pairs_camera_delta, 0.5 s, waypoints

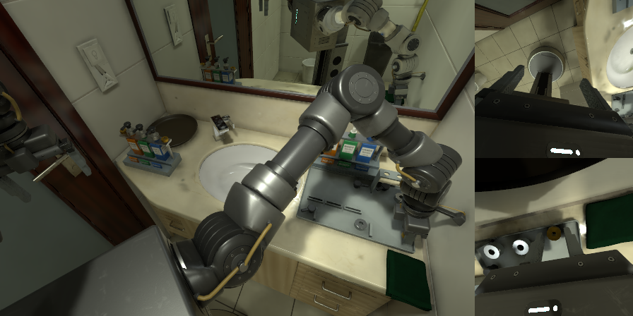R 499 220 657, 27 73 62, -40 68 -62, 39. L -392 52 487, 9 70 71, 84 -44 33, 110. Base. Camera 690, -9 -70 -71

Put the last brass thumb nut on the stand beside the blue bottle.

R: position x=+1 y=+2 z=+2 rotation rx=+0.0 ry=+0.1 rz=-0.1 grip=-18 | L: position x=+0 y=+0 z=+0 | base forward=+0 left=+0 turn_left=+0.0
